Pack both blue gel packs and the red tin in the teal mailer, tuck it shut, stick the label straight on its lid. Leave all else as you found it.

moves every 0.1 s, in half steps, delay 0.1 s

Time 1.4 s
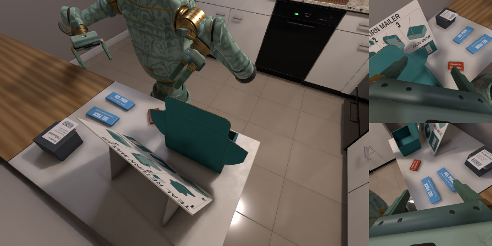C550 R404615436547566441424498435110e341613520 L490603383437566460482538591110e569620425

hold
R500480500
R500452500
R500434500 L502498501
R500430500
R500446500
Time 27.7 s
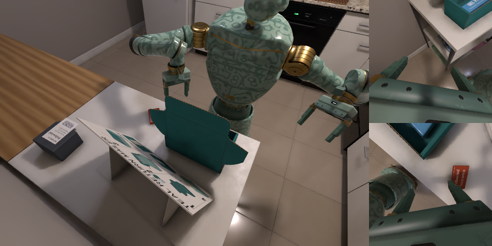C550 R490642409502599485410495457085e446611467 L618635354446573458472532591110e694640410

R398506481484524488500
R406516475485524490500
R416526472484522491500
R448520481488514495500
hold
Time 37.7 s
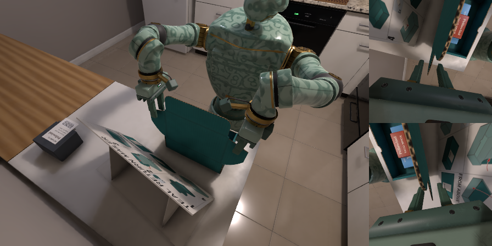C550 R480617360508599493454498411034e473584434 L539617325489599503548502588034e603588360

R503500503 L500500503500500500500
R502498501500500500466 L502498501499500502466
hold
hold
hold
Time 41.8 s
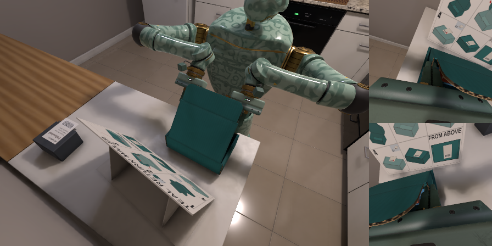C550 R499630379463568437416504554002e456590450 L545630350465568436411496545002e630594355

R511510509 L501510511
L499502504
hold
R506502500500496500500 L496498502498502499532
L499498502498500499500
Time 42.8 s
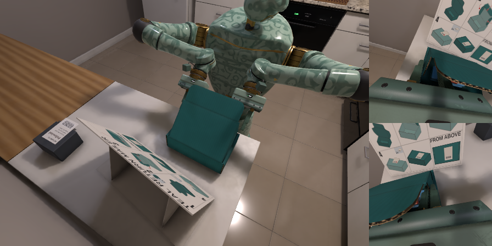C550 R500632380460561432415504553002e458586449 L548629356461561431411495546034e631583358

L546496484532506512503
L544498480536506513500
L533496486536506513500
L521498494535506514500
L508496499535506514500
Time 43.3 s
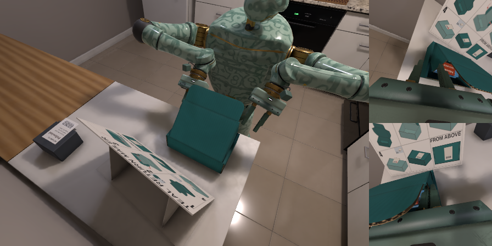C550 R500632380460561431415504553002e457586449 L558628353451574454415471545037e654591361

L504494501535508514500
L503492503535508514500
L502494504535506514500
L499492504535506512500
L499492504535506512500
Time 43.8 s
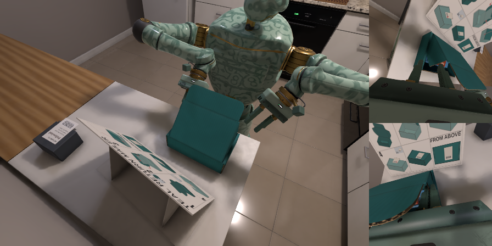C550 R500632380460561431415504553002e457586449 L559627354439577482423447536037e663599364

L499492504535508514500
L499492504535508514500
L499490504535506514500
L498490506535506514500
L498490506535506514500
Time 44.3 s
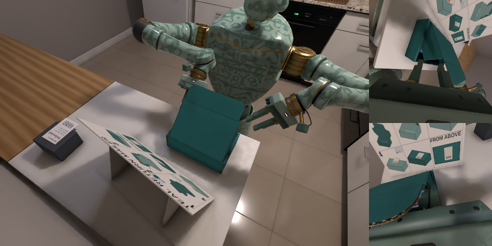C550 R500632380460561431415504553002e458586449 L558624355429570510433429520037e666604365

L498488506535506514500
L498488506535506514500
L498488506535508514500
L496488505535508512500
L496486505535506512500
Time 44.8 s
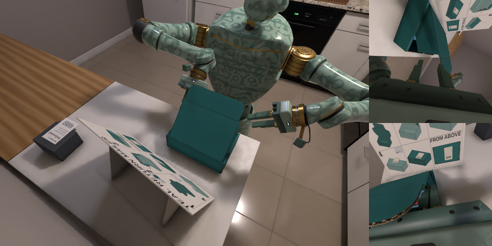C550 R500632380460561432415504553002e458586449 L557621356422552535443418498037e666609365

L496486505535506514500
L497486503535506514500
L496486505535506514500e494514498
L495486506535506514500e490516497
L495486506535506514500
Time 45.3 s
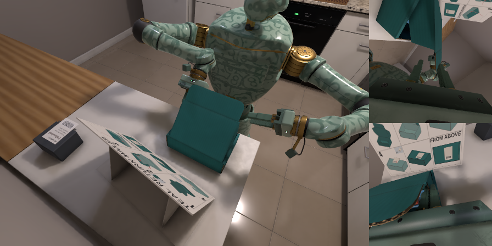C550 R500632380460561432415504553002e458586449 L556618357420528553453416473037e663614363

L495486506535508514500
L491486508535508514500
L485486508535506514500
L476488516532506512500
L462492526528504511500
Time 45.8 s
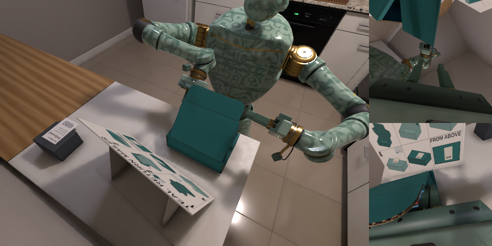C550 R500632380460561432415504553002e458586449 L553614359422499562461423449037e659621362

L466494524519502506500
L485498511509502502500
hold
hold
L500500503500498500463
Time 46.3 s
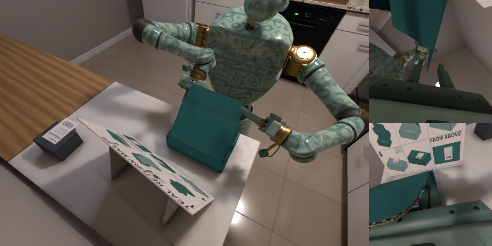C550 R500632380460561432415504553002e458586449 L548613362423489563463428442037e655625361

L505502507499496502500
R502500501500500500532 L509502508497496503500
L508500507497496503500
hold
hold
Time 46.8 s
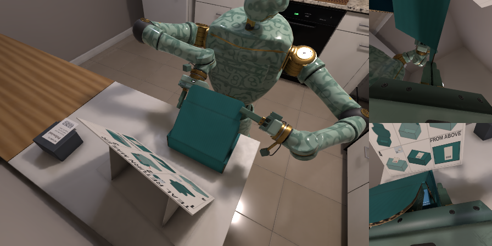C550 R500632380460561432415504553034e458586449 L549614364421488561466426442002e657626362

R502496504
R511482518e503470508
R514466536501502498500e513442519 Le500504500
R487466549502512491500e498450543
R453476552504526483500e475480560
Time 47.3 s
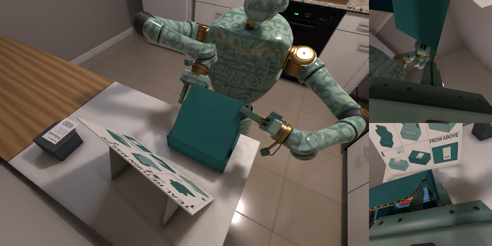C550 R502628385460562432416505554034e459580451 L549614364421488561466426442002e657626362

R441482544505532478500e472498557
R450478534507532477500 L500500503499500502500
R466474521507532477500 L503506505488500508500
R481472510505532478500 L507512511477502515500
R492472501507534480500 L508516512472502518500
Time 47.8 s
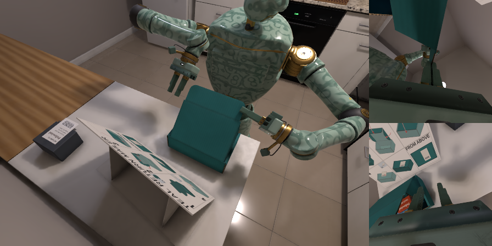C550 R490622394457573448436516575034e453578464 L549614364422489561469422446002e658626363

R500470494507534480500 L507516511470500519500
R505470491504532480500 L507518511469500521500
R506470490504532480500 L505518510467502520500
R510472488505532478500 L505518507467502520500
R515476486505532478540 L505518507467500520500e503502503
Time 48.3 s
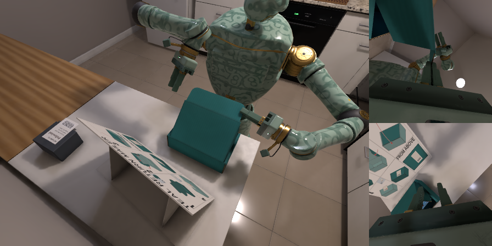C550 R490614392459584465465521591034e457574460 L551619367424494564482406471002e658629363

R521482484505532478540 L503518508469500521500e506502502
R528486479504532480540 L503518508469500521500
R539496473504532480529 L503518505469500518500
R550504469504530480500 L502516504469500518500
R561512466505530478500 L502518504467500520500
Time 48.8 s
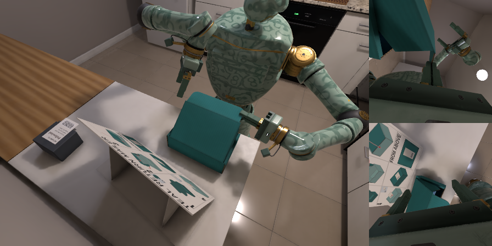C550 R498611386469593481498519598104e464572450 L552624368424500565499400498002e659630364

R565514464505532478500 L502520504469500521500
R567516462504532480500 L502518501470500519500
R568518461503530479500 L502518501469500518500
R568516461503530479500 L500518500469500518500
R566516459503532479500 L500516500472500518500
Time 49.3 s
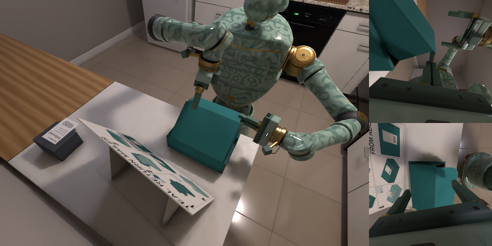C550 R516615377485599493529511595104e476577434 L552630369424505565516405526002e659632365

R568516461503532479500 L500510500482500511500
R562516464504528480500 L500504500493500505500
R538508477502518486500
R513502490
hold
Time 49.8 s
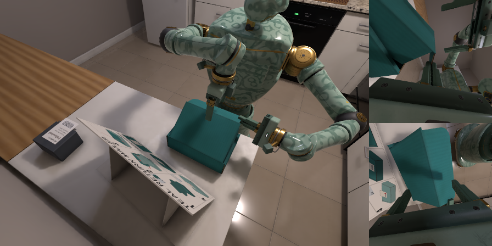C550 R530619368500600500552501586104e488583424 L552632369424507564522409536002e659633365

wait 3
R499498502
hold
hold
R500500503
hold
R499502502 L500500500496500502500
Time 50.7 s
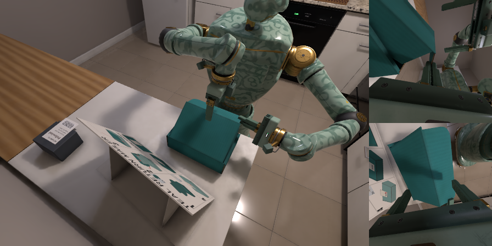C550 R530619368500600499551501586104e487584424 L552632369424507564522409536002e659633365

R502514501 L498504499485500508500
R506528502499498502500 L498508496473500516500
R506534502 L497510495467500520500
R505534504 L497510495466500521500
R505536504 L495510493466500521500
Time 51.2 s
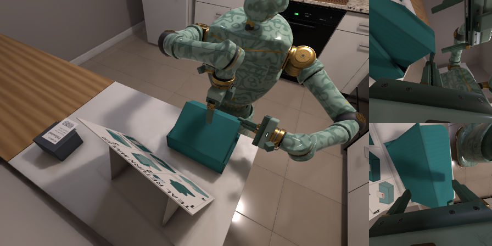C550 R531624369499600498551502586104e486587424 L552633368423510563529418549002e659634365

R507536504 L495508493467500520500
R507536504500498500500 L495508493467500520500
R506532502500498500480 L495506493469500518500
R498522496 L497504495480500511500
R492510491 L498500499
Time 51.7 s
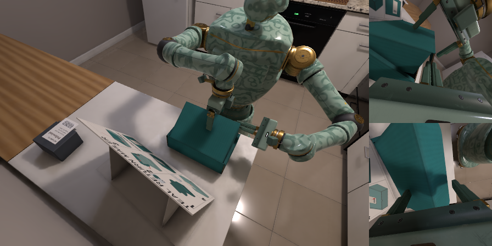C550 R532633369499600498550502587092e485594423 L550636366421514559542442570002e659635366

hold
L500496500499500502524
L502496504
R502502501 L503494505
L503494508
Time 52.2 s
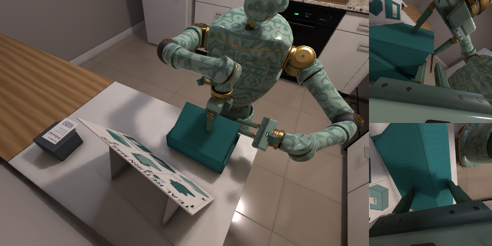C550 R531634368499600498550502586084e485594422 L550636366420515559543446572026e659635366

L510492506
L539494486
L561500463497500500500
L531506445484500500500
L484510439470500501500e467486477
